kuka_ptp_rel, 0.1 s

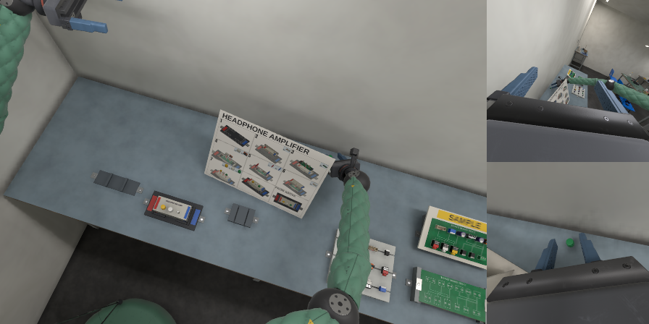R joints 67 53 -94 48 -33 28 -69, 999 -676 45, 70 31 -64, 40 -92 0, 43. L joints 62 20 -24 90 -79 65 -25, 894 22 660, 15 -99 -7, -98 -16 14, 110. Torso joints 794. Camera 374 -404 1230, 39 5 -92, 26 -96 5

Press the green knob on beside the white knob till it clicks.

R: PTP_REL {A1 -0.06, A2 -0.03, A3 0.04, A4 -0.05, A5 0.03, A6 0.00, A7 -0.06}
